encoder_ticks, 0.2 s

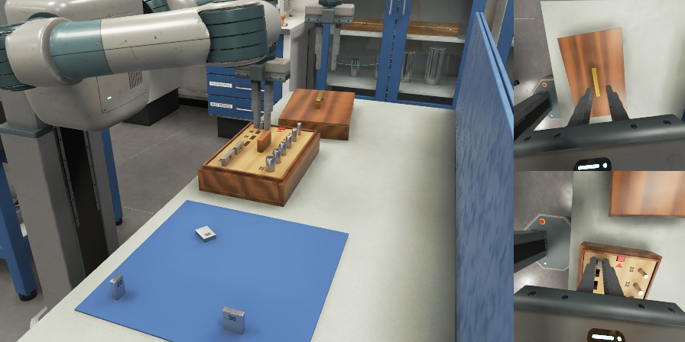R joints 99 -2 -93 106 -83 85 18, 430 139 67, 0 0 -100, 100 -2 0, 16. L joints 112 65 -97 109 -77 99 -39, 531 403 163, 0 0 -100, 99 11 0, 32. Torso joints 637. Base. Camera 788 -891 484, -30 84 -45, 94 34 0
3171,2028,995,3251,1108,3014,2257,16,3320,2783,945,3288,1172,3174,1607,32,637,0,0,2048

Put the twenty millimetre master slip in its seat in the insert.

3186,2028,1010,3247,1127,3025,2253,23,3321,2783,945,3289,1171,3174,1607,32,637,0,0,2048
